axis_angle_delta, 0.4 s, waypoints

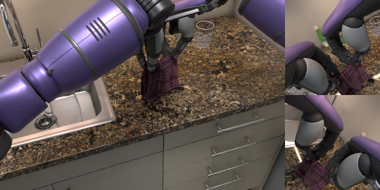R 924 -55 141, -4 10 -99, 75 66 4, 0, tips 27 72 216, 41 96 219, 11 96 218, -18 75 98, -39 73 89. L 882 36 141, 5 -9 -99, -99 -17 -3, 0, tips 27 -70 215, 41 -96 219, 10 -96 217, -17 -75 98, -38 -74 89. Camera 113 202 713, 73 -13 -67, -21 -98 -4

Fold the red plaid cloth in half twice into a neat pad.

right position: 0.0 -0.1 -0.3; rotation: -0.09 0.75 -0.65 0.8; thumb: 0.1 1.2 -0.4; index: -0.2 -0.7 -0.2; middle: 0.0 -0.6 -0.3; ring: 0.0 0.0 0.0; little: 0.1 -0.1 0.1
left position: 0.0 0.1 -0.4; rotation: -0.05 0.14 -0.99 0.5; gripper: 0.0; thumb: 0.0 -1.0 -0.3; index: -0.1 0.7 -0.2; middle: 0.0 0.4 -0.2; ring: -0.1 0.0 0.0; little: 0.1 0.0 0.0
